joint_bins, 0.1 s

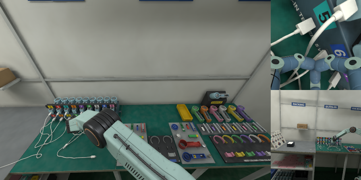R joints -28 62 62 112 -40 -19, 695 239 29, 62 -29 -72, -1 -93 37, 0, tips 0 -10 133, 4 2 131, -9 4 133. Torso joints 266. Base. Camera 48 170 731, 71 -38 -59, -47 -88 0

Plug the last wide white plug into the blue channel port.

128 129 126 129 128 126 0 128 128 128 128 128 128 128 128 128 128 128 128 128
